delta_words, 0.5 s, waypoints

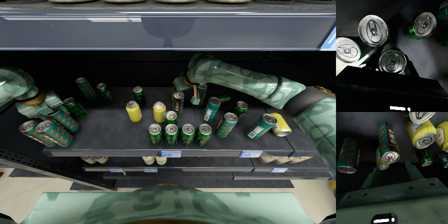R 56 344 427, -24 82 52, -91 -1 -42, 71. L -496 400 312, -15 98 14, 71 0 71, 57. Base. Head 0 50. Camera 525, 0 77 64, 100 0 0

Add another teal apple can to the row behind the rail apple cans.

R right 1 cw 1 L left 2 down 12 near 1 tipaway 0 close 10 B501500500 E495498
